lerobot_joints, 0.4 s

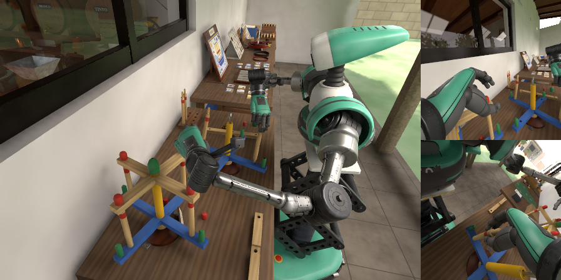R joints 82 29 -64 123 100 -77 -18, 286 59 241, 0 1 -100, -34 94 1, 11, tips 15 33 124, 24 59 125, 6 59 124, -10 43 56, -22 42 51. L joints 36 71 -1 77 142 -84 -33, 467 385 355, -1 -76 -65, -68 48 -56, 46, tips 15 -17 124, 24 -77 126, 6 -78 125, -10 -40 66, -22 -39 59. Torso joints 248. Base. Camera 317 978 774, 17 -81 -56, -98 -22 2
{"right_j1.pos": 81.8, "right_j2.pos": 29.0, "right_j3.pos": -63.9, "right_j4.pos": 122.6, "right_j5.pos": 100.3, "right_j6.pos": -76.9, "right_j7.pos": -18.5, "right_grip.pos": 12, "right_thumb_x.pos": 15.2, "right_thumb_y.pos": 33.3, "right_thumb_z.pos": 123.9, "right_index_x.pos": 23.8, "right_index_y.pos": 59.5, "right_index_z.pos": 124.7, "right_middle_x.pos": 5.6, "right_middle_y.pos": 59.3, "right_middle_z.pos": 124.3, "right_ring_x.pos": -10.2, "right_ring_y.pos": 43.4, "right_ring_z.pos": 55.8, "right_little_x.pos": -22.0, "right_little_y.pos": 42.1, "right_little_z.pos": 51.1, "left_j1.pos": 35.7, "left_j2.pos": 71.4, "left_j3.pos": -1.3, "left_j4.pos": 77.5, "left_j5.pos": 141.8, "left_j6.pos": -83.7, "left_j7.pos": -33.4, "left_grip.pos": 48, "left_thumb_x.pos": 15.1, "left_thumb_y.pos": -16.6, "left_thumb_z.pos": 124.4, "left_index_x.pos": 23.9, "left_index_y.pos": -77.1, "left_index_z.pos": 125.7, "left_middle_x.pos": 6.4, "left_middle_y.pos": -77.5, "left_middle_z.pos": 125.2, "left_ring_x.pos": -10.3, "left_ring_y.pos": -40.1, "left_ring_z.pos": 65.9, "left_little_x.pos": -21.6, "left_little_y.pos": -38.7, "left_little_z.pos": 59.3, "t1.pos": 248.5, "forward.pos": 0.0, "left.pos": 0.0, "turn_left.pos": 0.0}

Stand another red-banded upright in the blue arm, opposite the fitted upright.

{"right_j1.pos": 81.8, "right_j2.pos": 29.0, "right_j3.pos": -64.0, "right_j4.pos": 122.6, "right_j5.pos": 100.2, "right_j6.pos": -76.9, "right_j7.pos": -18.4, "right_grip.pos": 16, "right_thumb_x.pos": 15.9, "right_thumb_y.pos": 31.9, "right_thumb_z.pos": 124.2, "right_index_x.pos": 24.0, "right_index_y.pos": 62.4, "right_index_z.pos": 125.0, "right_middle_x.pos": 5.6, "right_middle_y.pos": 60.8, "right_middle_z.pos": 124.3, "right_ring_x.pos": -10.4, "right_ring_y.pos": 42.8, "right_ring_z.pos": 56.0, "right_little_x.pos": -21.6, "right_little_y.pos": 42.2, "right_little_z.pos": 51.2, "left_j1.pos": 35.7, "left_j2.pos": 71.4, "left_j3.pos": -1.4, "left_j4.pos": 77.5, "left_j5.pos": 141.8, "left_j6.pos": -83.8, "left_j7.pos": -33.4, "left_grip.pos": 47, "left_thumb_x.pos": 15.1, "left_thumb_y.pos": -16.6, "left_thumb_z.pos": 124.4, "left_index_x.pos": 23.8, "left_index_y.pos": -77.2, "left_index_z.pos": 125.6, "left_middle_x.pos": 6.4, "left_middle_y.pos": -77.5, "left_middle_z.pos": 125.2, "left_ring_x.pos": -10.4, "left_ring_y.pos": -40.3, "left_ring_z.pos": 65.9, "left_little_x.pos": -21.3, "left_little_y.pos": -38.4, "left_little_z.pos": 59.3, "t1.pos": 248.5, "forward.pos": -0.1, "left.pos": 0.0, "turn_left.pos": 0.0}
